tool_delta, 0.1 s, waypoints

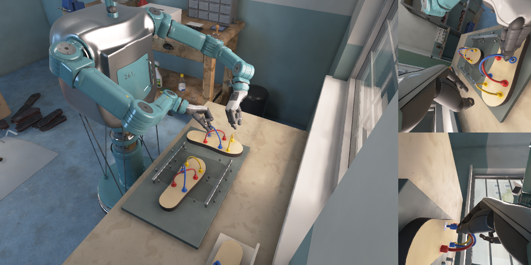R 68 733 880, 52 65 -56, 82 -20 53, 0, tips 15 40 126, 17 55 126, 6 45 66. L 181 667 828, 30 92 -27, 61 4 79, 9, tips 15 -30 124, 15 -64 126, 7 -44 74. Base. Camera 817, 2 65 76, 100 -3 0

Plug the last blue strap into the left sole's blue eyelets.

R502499502t500511497i501490497m500500500 L500500500500500500499t500501500i500499500m500500500 B500499500
